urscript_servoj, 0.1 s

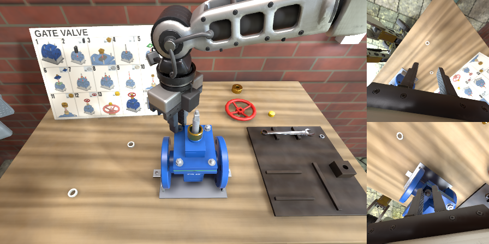R joints 105 12 -106 98 -76 76 32, 393 12 157, 0 0 -100, 77 -64 0, 20. L joints 145 73 -122 129 -65 97 -7, 301 284 273, 0 0 -100, 87 50 0, 43. Torso joints 353. Base. Head 0 49. Camera 118 0 475, 66 0 -75, 0 -100 0
servoj([1.8349, 0.2011, -1.8425, 1.7034, -1.3337, 1.3296, 0.5648]) # right
rq_move(209) # right
servoj([2.5377, 1.2747, -2.1357, 2.2595, -1.1405, 1.6965, -0.1154]) # left
rq_move(156) # left
set_torso([0.353])
set_base([0.000, 0.000, 0.0000])
set_head([0.0000, 0.8492])

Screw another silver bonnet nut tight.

servoj([1.8034, 0.2066, -1.8046, 1.7109, -1.3657, 1.3609, 0.0955]) # right
servoj([2.5383, 1.2740, -2.1352, 2.2588, -1.1397, 1.6971, -0.1154]) # left
